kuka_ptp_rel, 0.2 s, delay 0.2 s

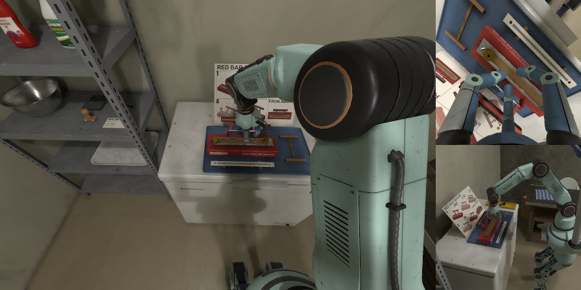R joints -15 27 91 -22 57 -71, 513 70 137, 5 -28 -96, -15 95 -28, 26, tips 0 -14 146, 21 12 146, -21 12 146. Torso joints 272. Base. Head 0 52. Camera 48 210 665, 62 0 -79, 0 -100 0

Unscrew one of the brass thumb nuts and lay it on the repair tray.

PTP_REL {A1 -0.48, A2 1.51, A3 0.18, A4 -6.37, A5 1.85, A6 5.83}
GRIP(32.3)
SET_middle({middle_x -0.9, middle_y -0.3, middle_z -0.8})
